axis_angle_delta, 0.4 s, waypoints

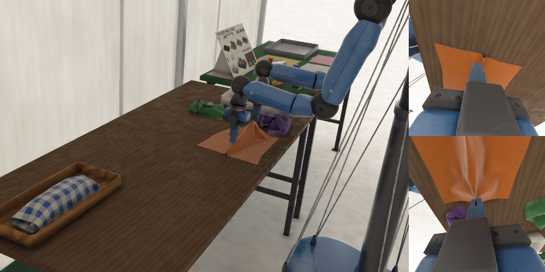R 486 -76 878, 4 0 -100, 100 -3 4, 2. L 496 186 871, 3 0 -100, 100 -4 3, 0. Base. Camera -26 1868 1632, 33 -86 -40, -92 -39 7

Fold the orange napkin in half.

right position: 0.1 0.0 -0.2; rotation: 0.06 0.99 -0.10 0.2; gripper: 0.1
left position: 1.4 -1.1 -2.2; rotation: 0.00 0.47 -0.88 3.5; gripper: 4.3
base: 0.0 0.0 0.0
